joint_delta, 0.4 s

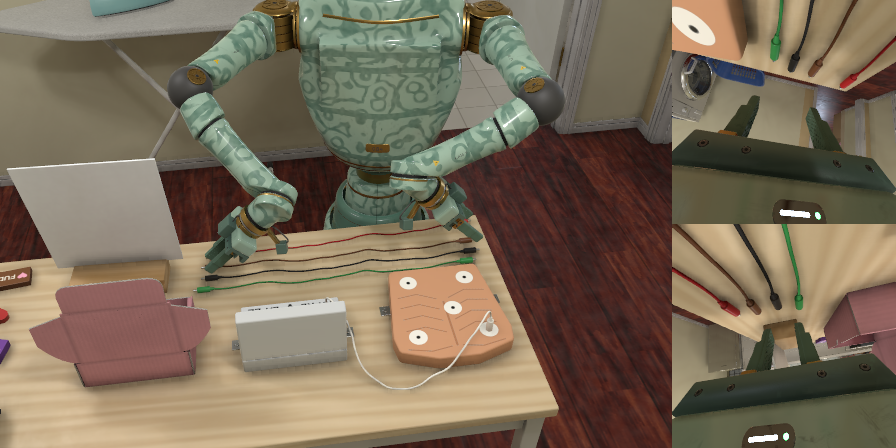R joints 101 31 -125 89 99 -112 1, 540 -341 62, 14 -70 -70, 98 20 0, 30. L joints 100 19 -117 98 139 -136 53, 425 211 87, -14 67 -72, -98 -21 -1, 66. Torso joints 298. Base. Camera 1572 26 1080, -75 -7 -66, -8 100 -2

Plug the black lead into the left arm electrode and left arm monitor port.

R478514519502480488497500 L494493492498502501506500 B500500500
